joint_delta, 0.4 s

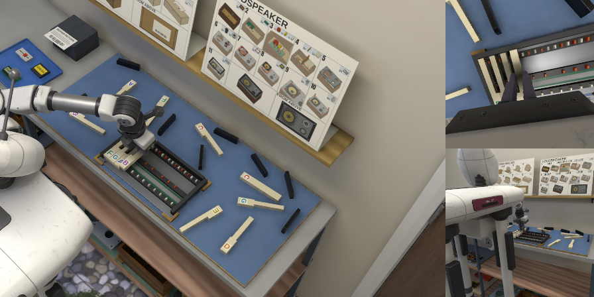R joints -79 107 68 133 72 88 -59, 597 37 67, 20 0 -98, 0 -100 0, 12. Torso joints 447. Base. Camera -78 -715 1480, 48 33 -81, 65 -76 7

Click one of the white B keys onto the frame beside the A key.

R511502508483481509503488 B500500500
